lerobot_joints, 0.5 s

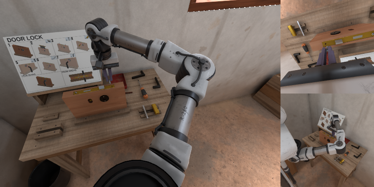R joints 39 102 -79 99 -76 98 -128, 731 105 252, 1 1 -100, -18 98 1, 8. Torso joints 688. Base. Camera 250 -7 639, 68 -6 -73, -9 -100 0
{"j1.pos": 39.1, "j2.pos": 102.4, "j3.pos": -78.9, "j4.pos": 99.0, "j5.pos": -76.0, "j6.pos": 98.3, "j7.pos": -128.4, "grip.pos": 7, "t1.pos": 687.5, "forward.pos": 0.0, "left.pos": 0.0, "turn_left.pos": 0.0}

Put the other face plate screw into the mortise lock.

{"j1.pos": 40.4, "j2.pos": 103.1, "j3.pos": -80.8, "j4.pos": 100.5, "j5.pos": -75.6, "j6.pos": 96.4, "j7.pos": -128.5, "grip.pos": 0, "t1.pos": 687.2, "forward.pos": 0.0, "left.pos": -0.1, "turn_left.pos": 0.0}
